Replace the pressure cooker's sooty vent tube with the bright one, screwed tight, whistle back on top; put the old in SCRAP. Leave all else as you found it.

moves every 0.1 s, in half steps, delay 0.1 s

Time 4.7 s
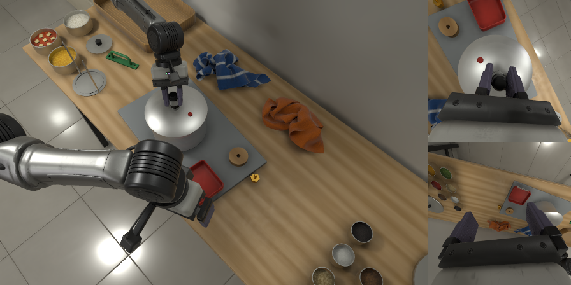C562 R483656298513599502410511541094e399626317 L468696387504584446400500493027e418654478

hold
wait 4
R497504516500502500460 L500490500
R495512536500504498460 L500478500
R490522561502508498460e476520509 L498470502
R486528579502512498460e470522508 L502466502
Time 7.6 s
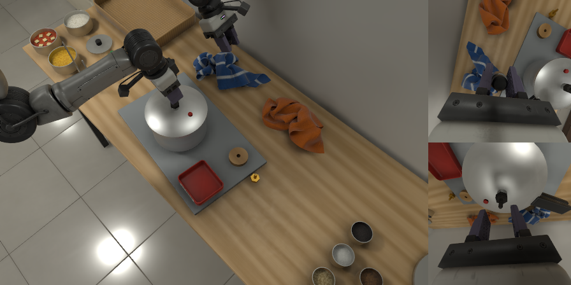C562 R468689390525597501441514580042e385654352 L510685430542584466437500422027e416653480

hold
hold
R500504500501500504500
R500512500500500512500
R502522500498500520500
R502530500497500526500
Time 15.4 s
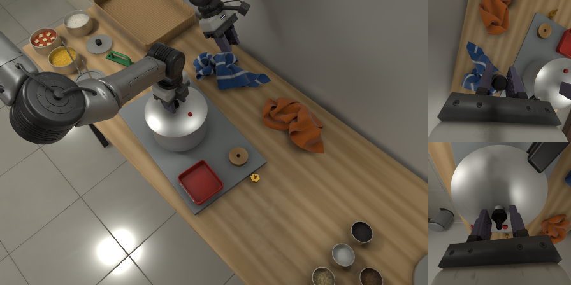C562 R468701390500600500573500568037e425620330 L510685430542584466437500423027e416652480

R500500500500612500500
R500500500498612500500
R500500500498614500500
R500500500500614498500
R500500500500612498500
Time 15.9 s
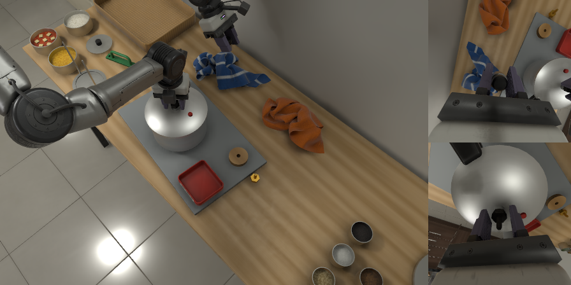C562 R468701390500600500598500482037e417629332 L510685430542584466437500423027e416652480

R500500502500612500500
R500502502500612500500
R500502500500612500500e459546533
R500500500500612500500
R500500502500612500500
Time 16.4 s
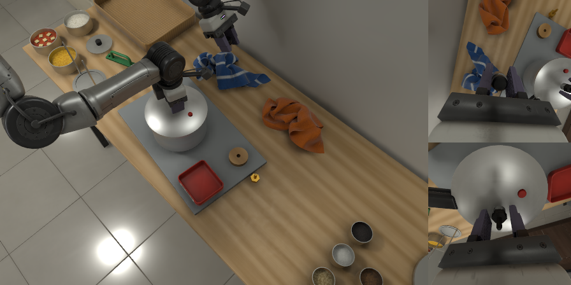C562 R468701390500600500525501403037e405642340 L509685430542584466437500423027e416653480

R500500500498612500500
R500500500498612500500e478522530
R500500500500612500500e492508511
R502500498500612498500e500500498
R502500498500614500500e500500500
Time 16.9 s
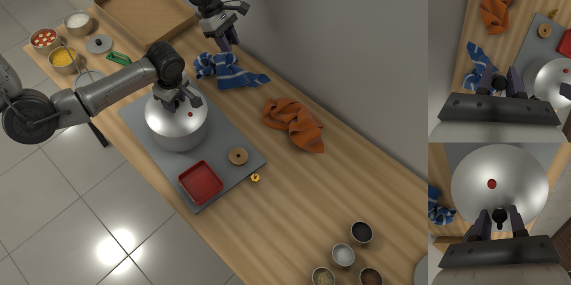C562 R468701390500600500430500429037e400647346 L510685430542584466437500423027e416653480

R500500502500614500500e502500502
R500500502500612500500e502498498
R500500500500612500500e495506507
R500498500500612500500
R500500502500610500500
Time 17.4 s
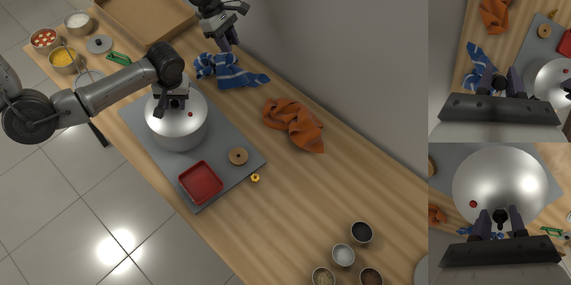C562 R468701390500600500401500514037e399648346 L510685430542584466437500423027e416653480

R500502502500594500500
R500502498500574500500
R500500500500542500500
hold
hold
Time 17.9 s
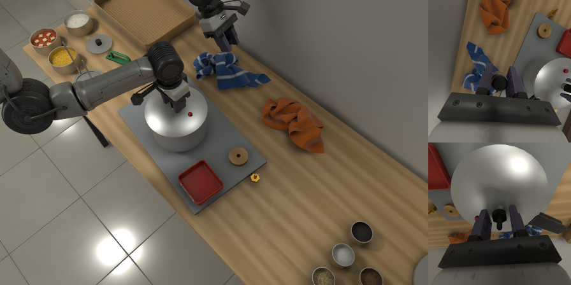C562 R468701390500600500430500571037e393653357 L510685430542584466437500423027e416653480

R500500498500498500463
hold
hold
hold
hold
hold
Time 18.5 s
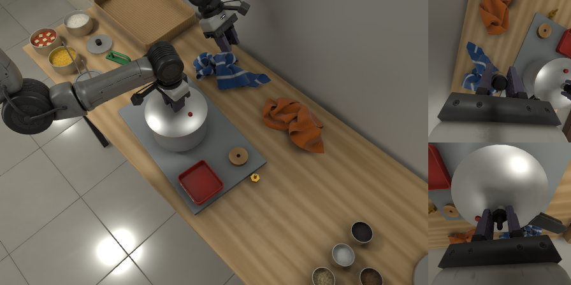C562 R468701390500600500429500571024e393653357 L510685430542584466437500423027e416653480

hold
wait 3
R500500500498474500500
R500500500498442500500
R500500500500414500500
R502500500500398500500
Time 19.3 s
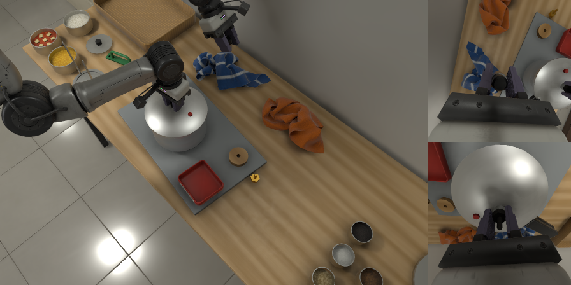C562 R468701390500600500417500555023e395652354 L510685430542584466437500423027e416653480

R502500500500390500500
R500500500500388500500e539460449
R500500500500388500500
R500500500500388500500
R500500500500386500500
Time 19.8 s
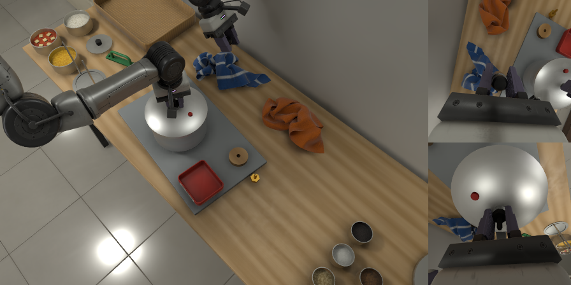C562 R468701390500600500408500461023e404643341 L510685430542584466437500423027e416653480

R500500500500386500500
R500500500500388500500
R500500500500388500500
R500500500500388500500
R500500500500388500500
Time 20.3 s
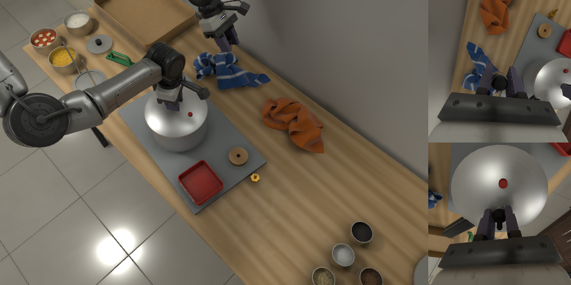C562 R468701390500600500486500401023e414632333 L510685430542584466437500423027e416653480

R500500500500386500500
R500500500500386500500
R500500500500388500500e542452492
R500500500500388500500
R500500500500388500500
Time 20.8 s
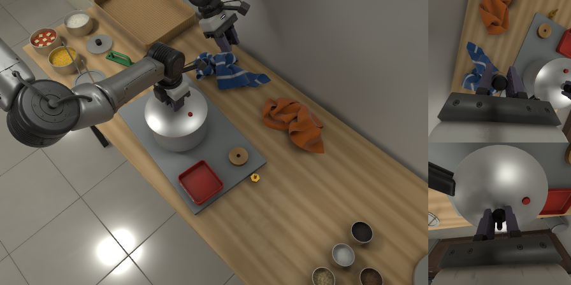C562 R468701390500600500578500438023e424621330 L510685430542584466437500423027e416653480

R500500500500388500500
R500500500500388500500
R500500500500386500500
R500500500500386500500e525470507
R500500500500388500500e517480506
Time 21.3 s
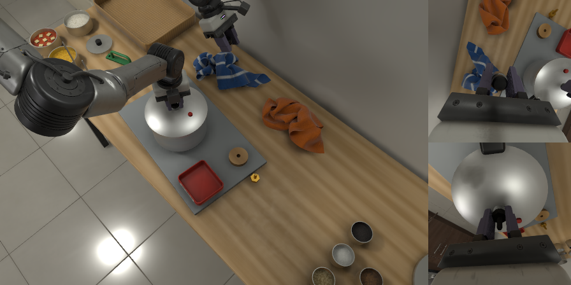C562 R468701390500600500594500535023e434610331 L510685430542584466437500423027e416653480

R500500500500388500500e504494501
R500500500500386500500e498502500
R500500500500388500500e498502500
R500500500500388500500e500500500
R500500500500386500500e500500500
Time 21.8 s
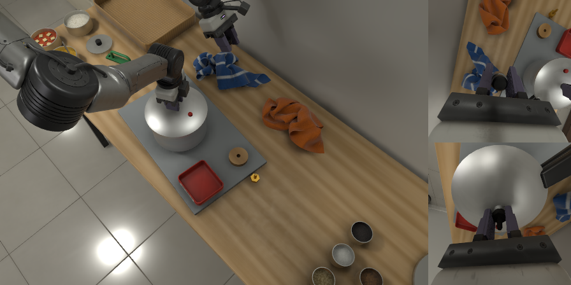C562 R468701390500600500518500598023e436607332 L510685430542584466437500423027e416653480

R500500500500390500500e505494503
R500500500500406500500
R500500500500426500514
R500500500498458500500
hold
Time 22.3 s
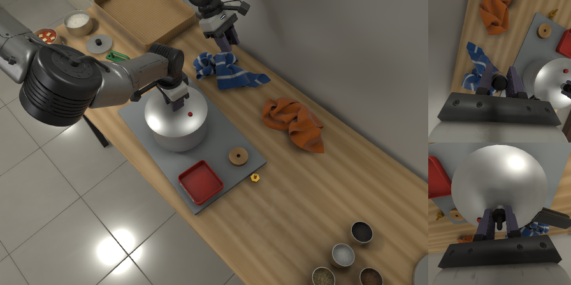C562 R468701390500600500434500575023e438604333 L510685430542584466437500423027e416652480

R500500500500498500500
hold
hold
hold
hold
R500500500500528500500
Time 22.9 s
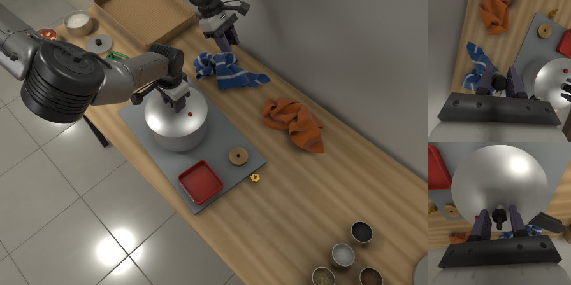C562 R468701390500600500430500571037e439604333 L510685430542584466437500423027e416653480

R500500500500558500500
R500500500500584500500
R500500500500602500500
R500500500500612500500
R500500500500612500500
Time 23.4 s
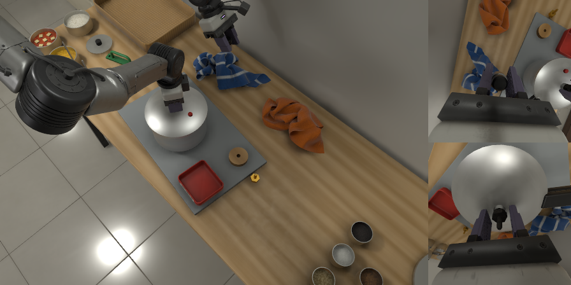C562 R468701390500600500489500599037e434609331 L510685430542584466437500423027e416653480

R500500500500612500500e458548494
R500500500500612500500
R500502500500614500500
R502500500500612498500
R500500500500612498500
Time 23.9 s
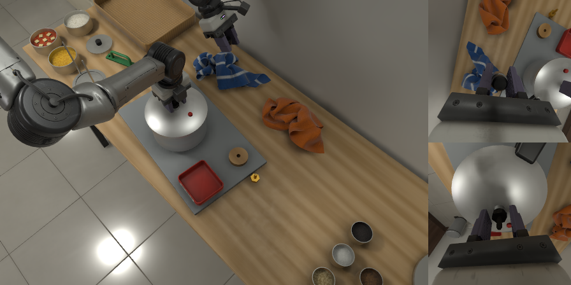C562 R468701390500600500586500552037e422624330 L510685430542584466437500423027e416653480

R500500500500612500500
R500502500500612500500
R500500500500612500500
R500500502500612500500
R500500500500614500500
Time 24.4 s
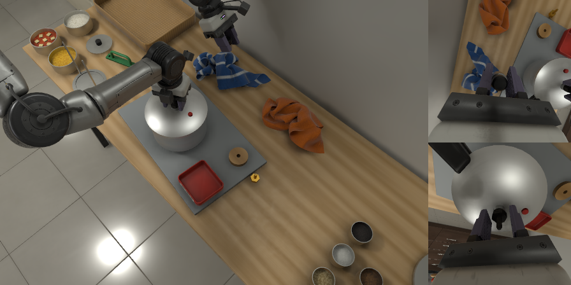C562 R468701390500600500588500453037e412634334 L510685430542584466437500423027e416653480

R500500500498612500500e459544533
R500500500498612500500
R500502502500612500500
R500502500500612500500
R500500500500612500500e473528533
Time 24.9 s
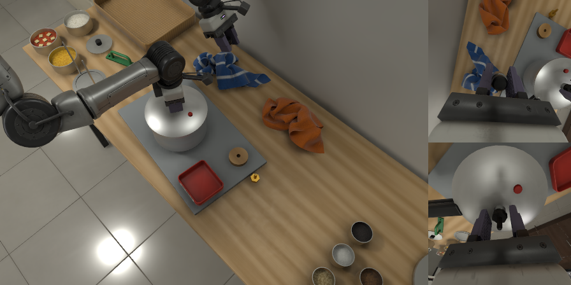C562 R468701390500600500515500401037e404643342 L510685430542584466437500423027e416653480

R500500502498612500500e487512516
R502500500498612500500e500500500
R502500498500612500500e498502502
R500500500500614500500e497504504
R498500502500614500500e500500500
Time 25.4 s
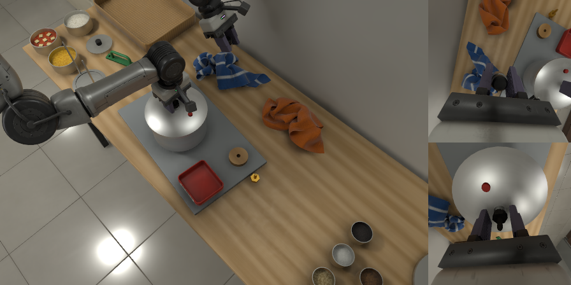C562 R468701390500600500423500436037e400647346 L510685430542584466437500423027e416653480

R500498500500612500500e500500500
R502498498500612500500e498502502
R500500500500614500500e488512518
R500500502500610500500
R500502502500594500500
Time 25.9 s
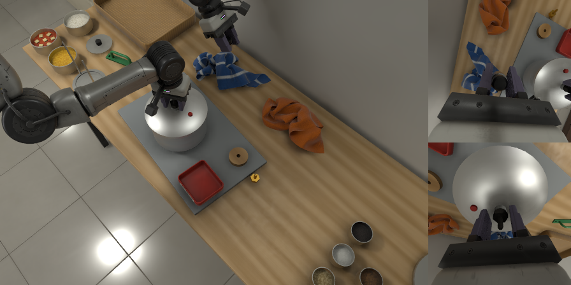C562 R468701390500600500406500534037e399648347 L510685430542584466437500423027e416653480

R500502500500572500500
R500500498498540500500
R500500500498514500500
R500500500500502500500
R500500500500500500463
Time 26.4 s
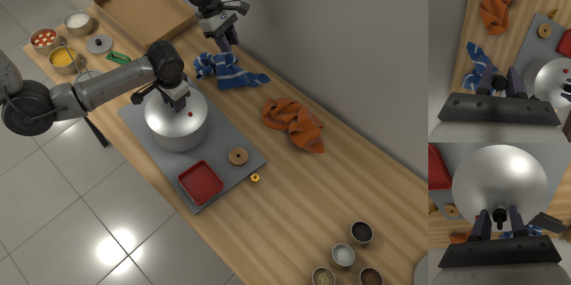C562 R468701390500600500430500571037e394652355 L510685430542584466437500423027e416653480

hold
hold
hold
hold
hold
hold
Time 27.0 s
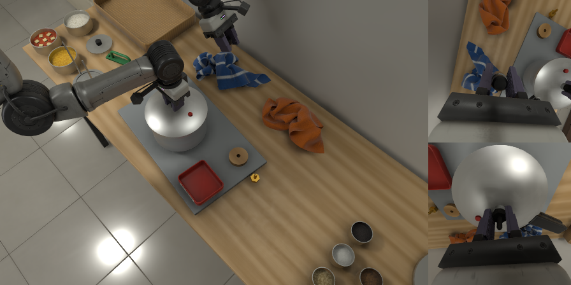C562 R468701390500600500430500571023e394652355 L510685430542584466437500423027e416653480

hold
R500500500500472500500
R500500500500442500500
R500500500500414500500
R500500500500398500500
R500500500500390500500
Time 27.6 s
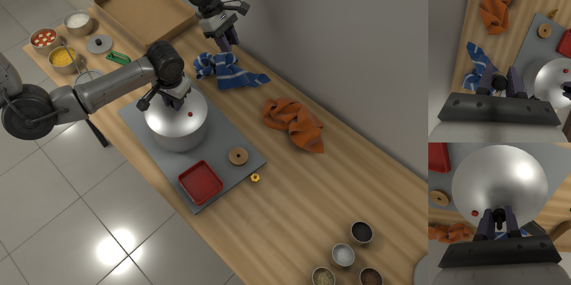C562 R468701390500600500405500531023e399648347 L510685430542584466437500423027e416653480

R500500500500388500500
R500500500500386500500
R500500500500388500500
R500500500500388500500e544456464
R500500500500388500500
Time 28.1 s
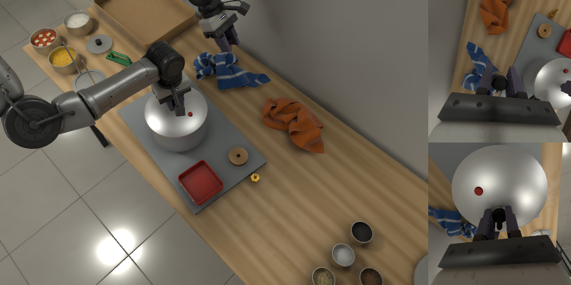C562 R468701390500600500418500443023e406640338 L510685430542584466437500423027e416653480

R500500500500388500500
R500500500498388500500
R500500500498386500500
R500500500500386500500
R500500500500388500500
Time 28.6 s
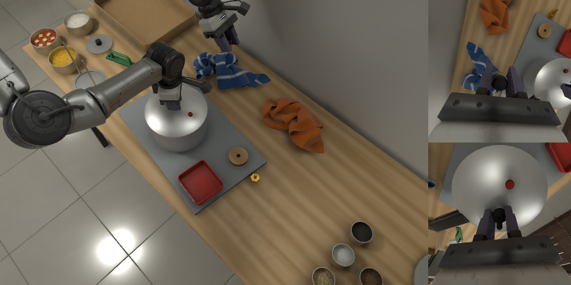C562 R468701390500600500517500402023e419627331 L510685430542584466437500423027e416653480

R500500500498388500500
R500500500498388500500
R500500500500388500500
R500500500500388500500e542452502
R500500500498386500500
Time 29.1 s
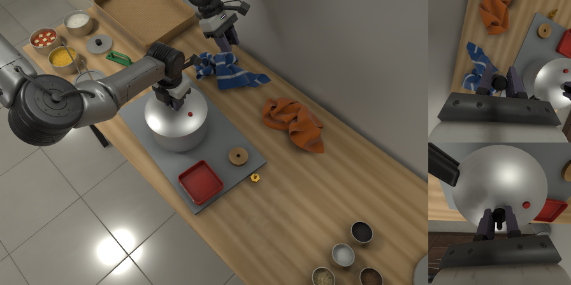C562 R468701390500600500593500464023e429615330 L510685430542584466437500423027e416653480

R500500500500386500500
R500500500500388500500
R500500500500388500500e519478506
R500500500500388500500e504496501
R500500500500388500500e504494501
